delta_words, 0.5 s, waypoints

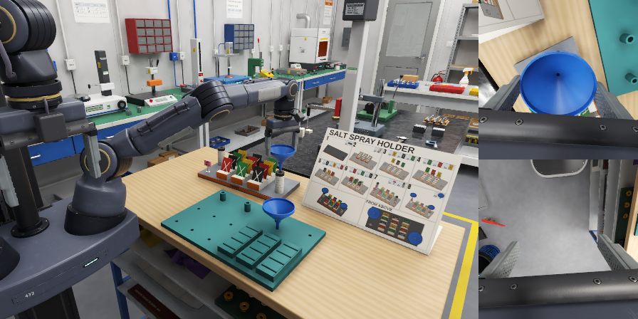R -281 220 431, 0 100 0, 65 0 76, 110. L 154 408 1058, 0 100 0, -91 0 -41, 99. Base. Camera 601, 0 39 92, 100 0 0

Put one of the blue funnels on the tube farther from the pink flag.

R right 0 tipaway 0 L down 9 away 1 close 10 B500500500
